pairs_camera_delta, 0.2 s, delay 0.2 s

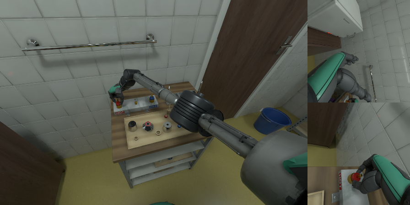R -207 -2 693, -3 72 70, -95 -24 21, 11, tips 15 29 125, 16 65 126, 6 45 70, -9 41 62, -21 40 56. L -511 82 52, 26 -78 57, 87 -7 -49, 96, tips 15 12 123, 21 -106 124, 4 -106 125, -13 -107 122, -28 -104 102. Base. Head -16 38. Camera 549, 3 -72 -69

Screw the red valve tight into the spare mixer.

R: position x=+0 y=+0 z=+0 grip=+7 thumb thumb_x=-3 thumb_y=-5 thumb_z=-1 index index_x=+3 index_y=+5 index_z=-1 middle middle_x=+0 middle_y=+0 middle_z=-1 ring ring_x=+0 ring_y=+0 ring_z=-1 little little_x=+1 little_y=+0 little_z=-1 | L: position x=+0 y=+0 z=+0 | base forward=+0 left=+0 turn_left=+0.0 | head pan=+0.1 tilt=+0.0
